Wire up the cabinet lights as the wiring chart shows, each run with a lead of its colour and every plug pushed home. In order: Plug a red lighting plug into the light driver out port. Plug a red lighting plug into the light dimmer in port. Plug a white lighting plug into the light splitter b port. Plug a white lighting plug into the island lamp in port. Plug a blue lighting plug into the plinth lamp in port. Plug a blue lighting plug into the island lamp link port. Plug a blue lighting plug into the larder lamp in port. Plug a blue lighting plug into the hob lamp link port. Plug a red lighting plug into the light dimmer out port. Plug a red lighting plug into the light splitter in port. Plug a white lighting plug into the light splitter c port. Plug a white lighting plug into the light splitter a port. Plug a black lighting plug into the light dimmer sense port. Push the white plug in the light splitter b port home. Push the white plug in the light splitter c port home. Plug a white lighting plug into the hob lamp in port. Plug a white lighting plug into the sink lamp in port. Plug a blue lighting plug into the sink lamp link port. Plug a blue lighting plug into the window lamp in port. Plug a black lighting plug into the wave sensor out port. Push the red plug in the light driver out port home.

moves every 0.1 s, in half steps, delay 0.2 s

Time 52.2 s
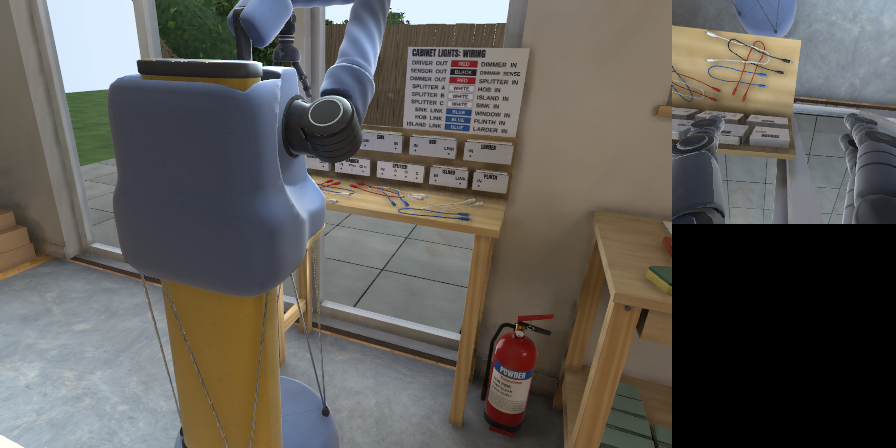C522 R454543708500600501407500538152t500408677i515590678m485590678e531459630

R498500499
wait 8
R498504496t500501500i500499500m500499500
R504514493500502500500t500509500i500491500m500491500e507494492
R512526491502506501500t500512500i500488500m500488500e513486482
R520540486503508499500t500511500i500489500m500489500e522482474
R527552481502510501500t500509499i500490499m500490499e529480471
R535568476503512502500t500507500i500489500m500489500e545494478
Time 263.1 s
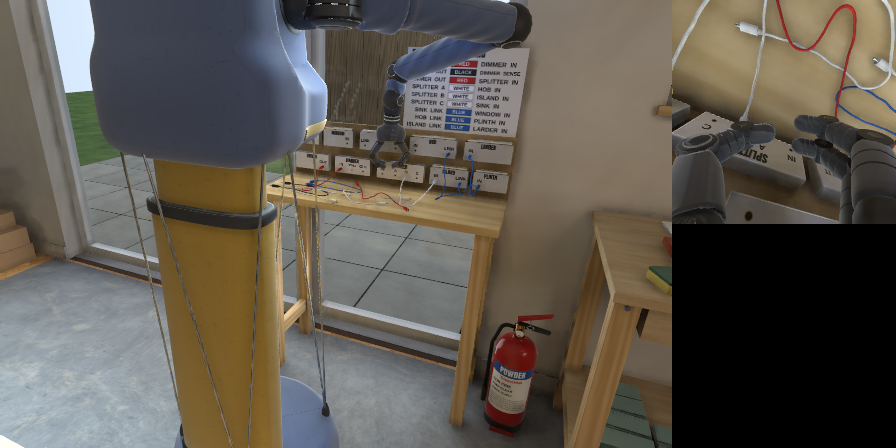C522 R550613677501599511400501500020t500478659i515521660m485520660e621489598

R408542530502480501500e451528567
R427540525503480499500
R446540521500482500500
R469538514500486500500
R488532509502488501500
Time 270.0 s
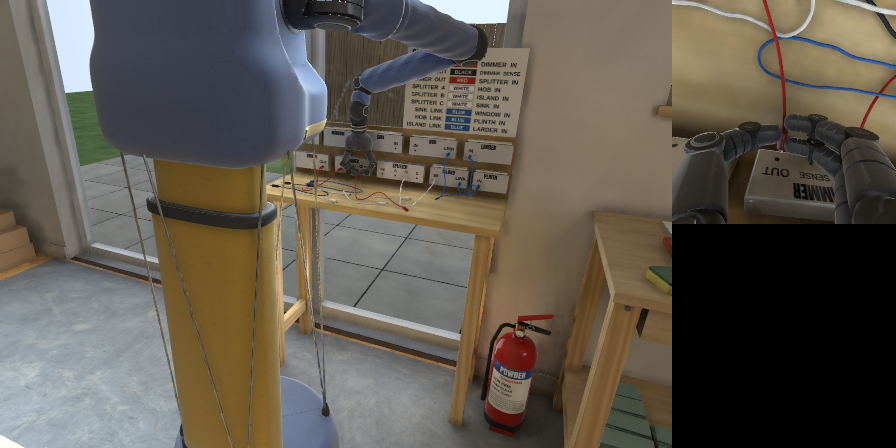C522 R527623692504599511405500532002t500486659i515509660m485512660e603501621

R500502500500502500500
Rt500512493i500491495m500489494
hold
Rt500513492i500491495m500488494
hold
R497500501t500514491i500490494m500487493
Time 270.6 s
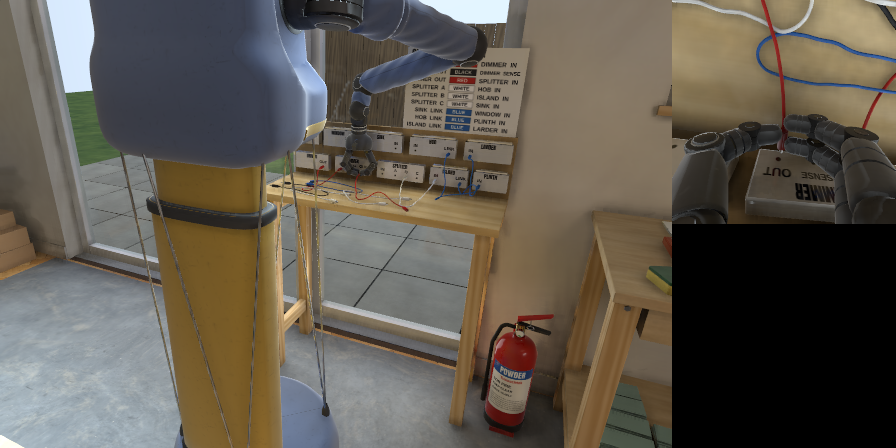C522 R527624693504599511406500533002t500486659i515509660m485512661e603501621

R500500504498502499500t500515491i500489494
R502498508497506501500m500486493
R502498508t500515490m500486492
R502498508t500516490i500488493m500485492
R500500507500500500500
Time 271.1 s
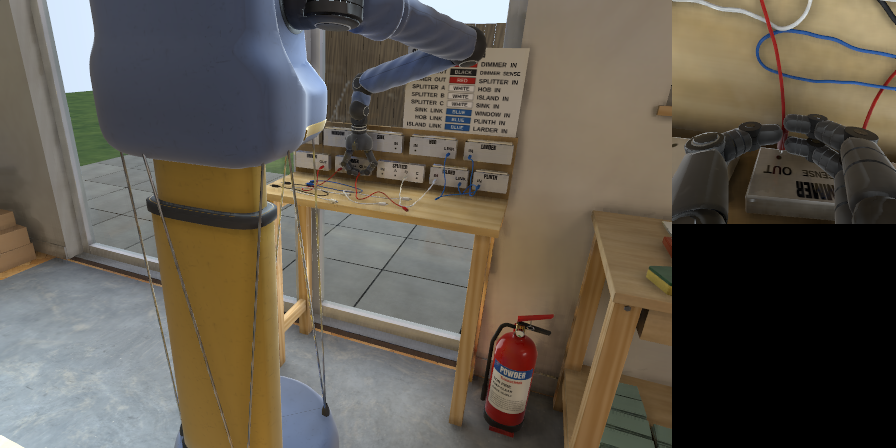C522 R528623694504599510407500536001t500487659i515509660m485512661e602501621

R500500507t500517489i500487493m500484491
R501500505
R500500507
R501500510
R503500511
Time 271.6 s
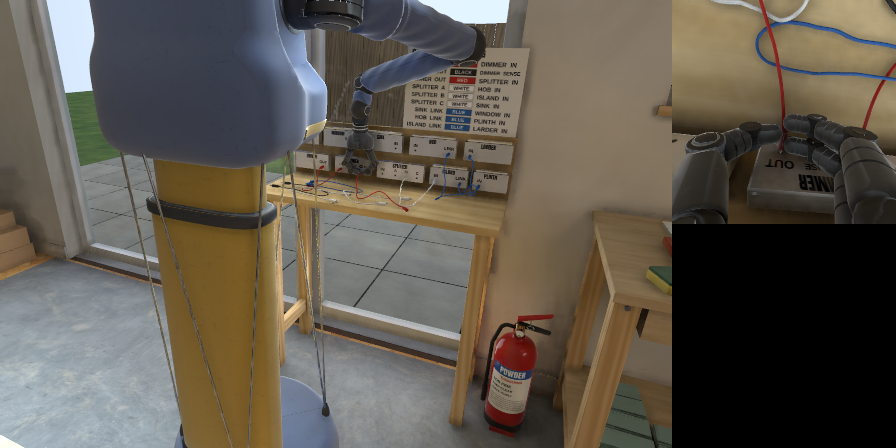C522 R529623696504599510407500536001t500487659i515508660m485511661e602501622

R502500513
R504500514
R504500514
R504500514
R498500499
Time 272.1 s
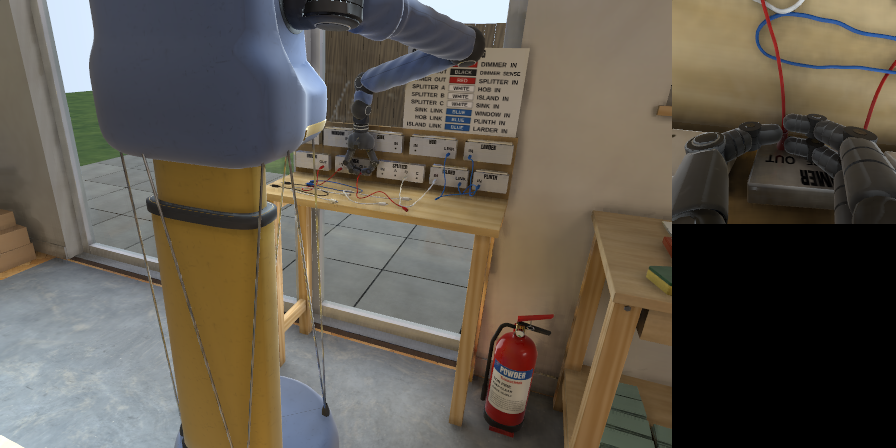C522 R529623697504599509407500536001t500486659i515508660m485511661e601501622

hold
hold
R497500501
hold
hold
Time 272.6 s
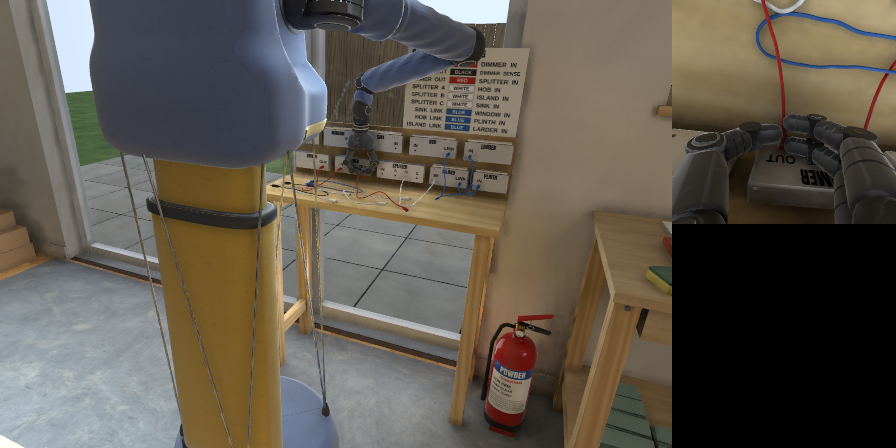C522 R529623697504599510407500536001t500486659i515508660m485511661e602501622

R498500499
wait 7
Rt500518488i500487492m500484491
Rt500515490i500490493m500487492
R496500500t500505495i500499497m500496496
Rt500494500i500509500m500506499
Rt500491501i500512500m500509499
Rt500490501i500512501m500510500
Rt500494500i500507501m500506500
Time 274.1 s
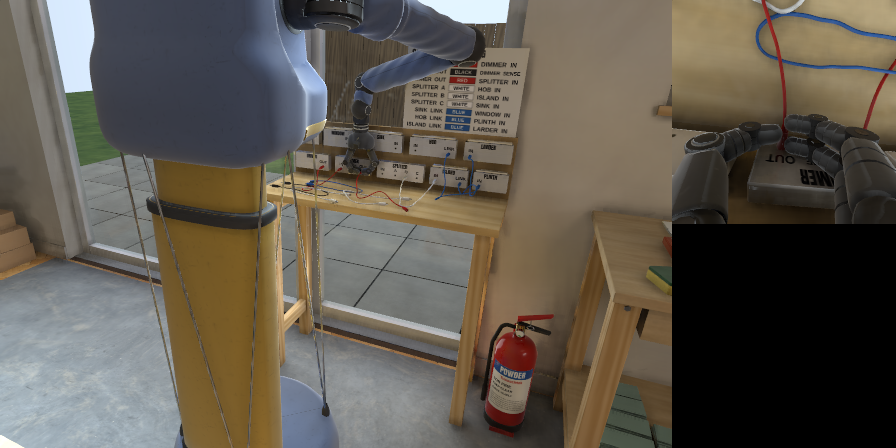C522 R529623697504599510407500536006t500484658i515512659m485513660e601501622

Rt500499499i500502500
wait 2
R498500496
R497492494
R495478488
R496472484500496500500
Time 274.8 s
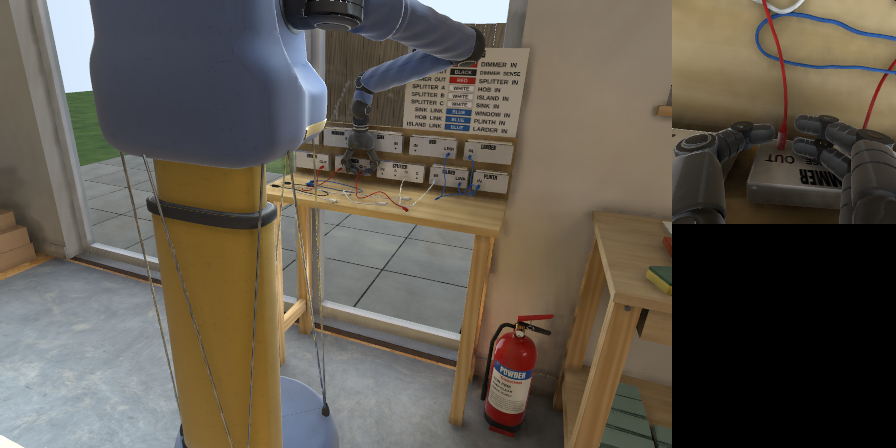C522 R529623697504599510407500536020t500478659i515521660m485521660e602501622

R499476478500488500500
R505486473500474500500
R510494471500460500500
R512498468499450502500
R515500462499442502500e529482466
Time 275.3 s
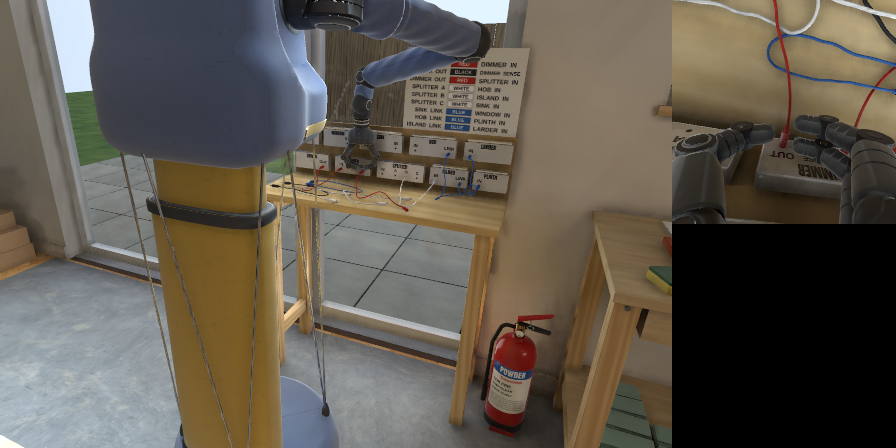C522 R530617692502599511402500522020t500478659i515521660m485521660e607497617

R518502457500438500500e530480464
R520502458500436500500e532480461
R519504456499436502500
R518502457499436502500
R519504456500436500500
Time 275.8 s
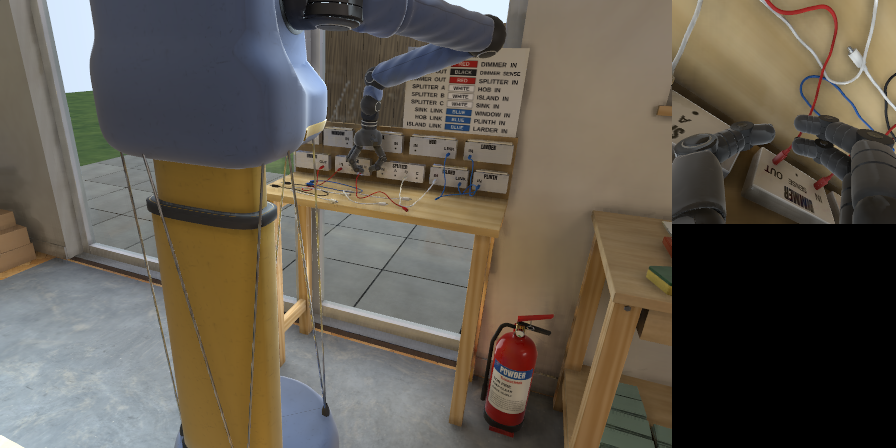C522 R535618681497599510405500468020t500478659i515521660m485521660e615493608

R518502457502436501500
R518500457500436500500e526480464
R518502457499436502500e519478472
R520502458499436502500e520478470
R519502456500436500500
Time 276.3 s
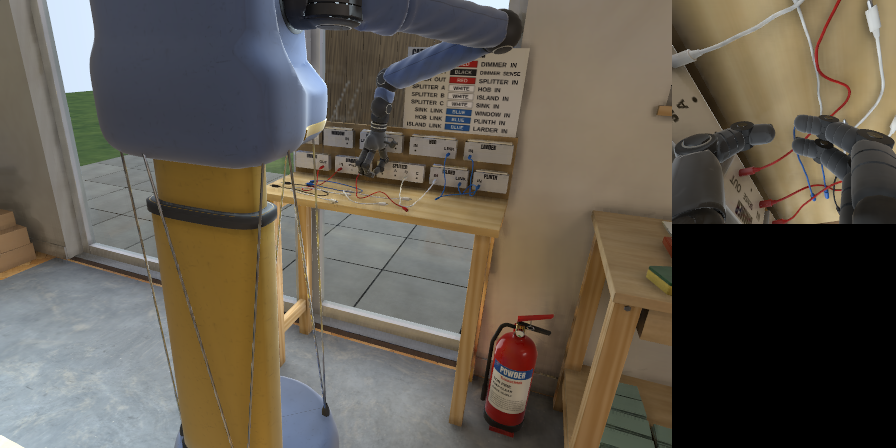C522 R541618669491599506445500416020t500478659i515521660m485521660e621489598

R520500458500436500500
R518502457500436500500
R518502457500436500500
R518502457500436500500e512480479
R517500459499436502500e509476484
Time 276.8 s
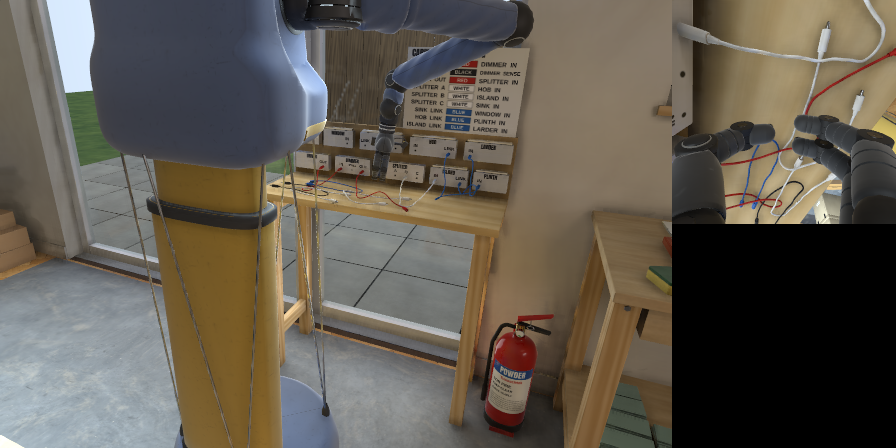C522 R546619658490599501496500400020t500478659i515521660m485521660e625485591

R518502457499436502500
R519504456500436500500
R519502456500436500500
R517502459500436500500
R517504459500436500500e503480495
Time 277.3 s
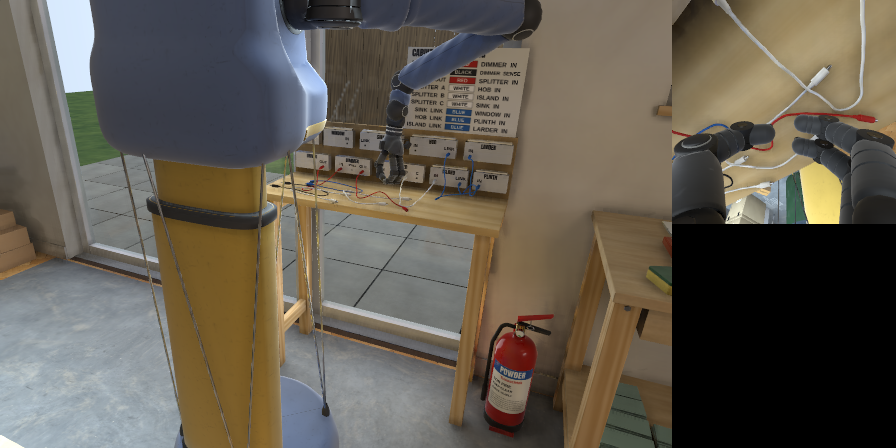C522 R552619646491599494557500418020t500478659i515521660m485521660e627481587

R516506456500436500500e503480495
R518504457500436500500
R518506457500436500500
R515508458500436500500
R514510460500436500500
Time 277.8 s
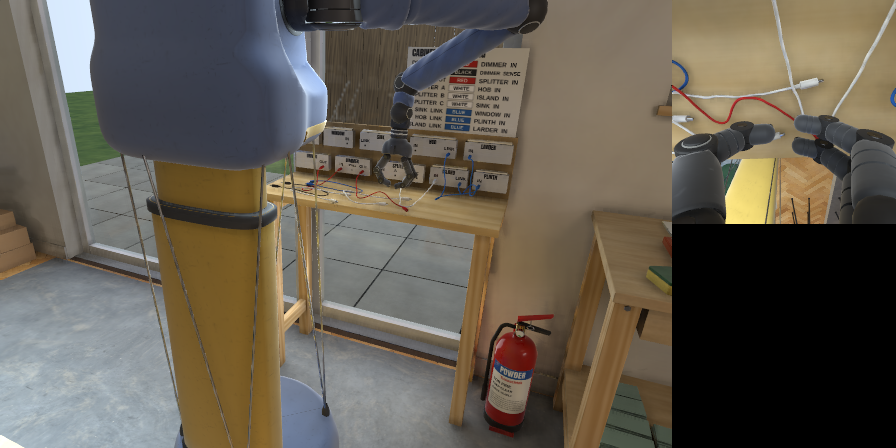C522 R557620636495599491591500459020t500478659i515521660m485521660e629477583

R514510464500440500500
R512514468498448499500e512530472
R511520469498456499500e511532474
R508524475500466500500e504518486
R502526485501474498500e503506499
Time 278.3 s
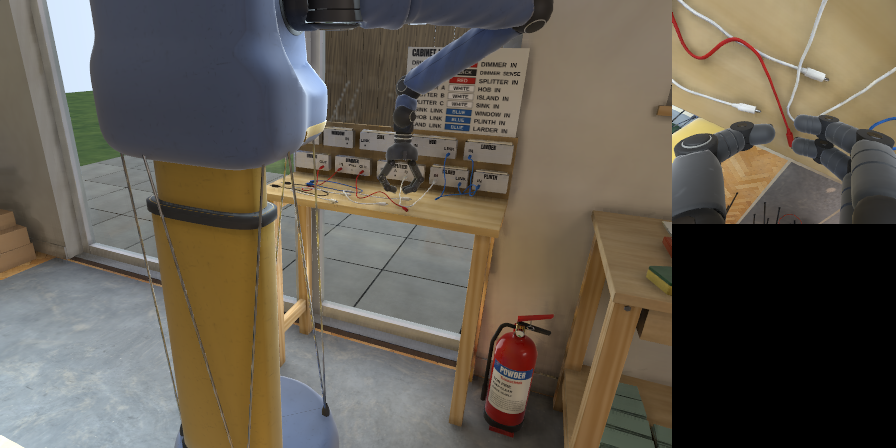C522 R561624625501599489599501516020t500478659i515521660m485521660e631481578

R499524490500484500500
R499516495500490500500
R499506497
hold
hold
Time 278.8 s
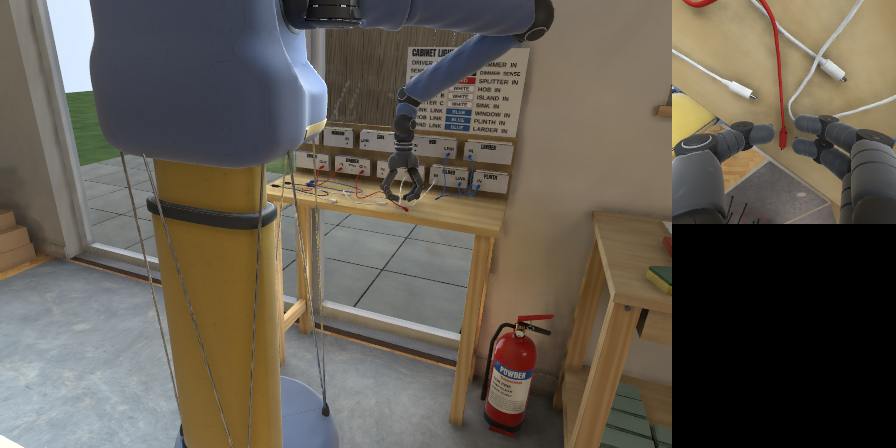C522 R562629623503599489595500530020t500478659i515521660m485521660e631483579

Rt500502500m500499500
R499502495502500501500t500506500i500495500m500495500
R501502491504500500500
R503502488504500500500i500495500m500495500e511514465
R503502488506500501500t500503500i500495500m500495500e514514457
R501504487506500501500t500499500i500499500m500499500e514514457
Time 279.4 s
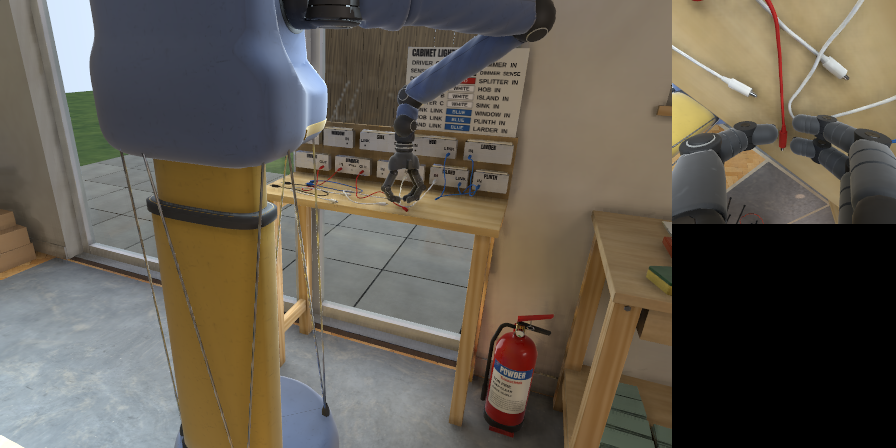C522 R563629622503600492595500530011t500483659i515516660m485516660e632484575

R501502487506500501500t500502498i500497499m500498499e509512461
R500502488t500501500i500498500m500498500e512510463
R502502489504500500500t500503498i500497499m500497499e510512464
R500506493t500508496i500494497m500493497e508510475
R498508496502500501500t500501501i500500501m500499501e503506488
